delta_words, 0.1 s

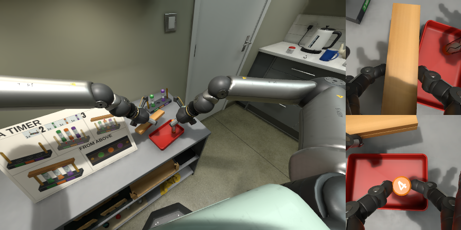R 9 463 412, -45 82 35, 64 3 77, 21, tips 0 -22 144, 23 84 143, 0 16 146, -23 84 143. L -120 467 419, 30 84 45, 85 -2 -52, 35, tips 0 25 144, 23 -77 145, 0 -28 146, -23 -78 145. Base. Camera 566, 0 71 70, 100 0 0

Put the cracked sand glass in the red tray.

R down 2 tipaway 0 open 1t500499500i500501500m500501500r500501500 L right 0 tipaway 0 close 15t500469485i500499500m500547475r500500500 B500500500
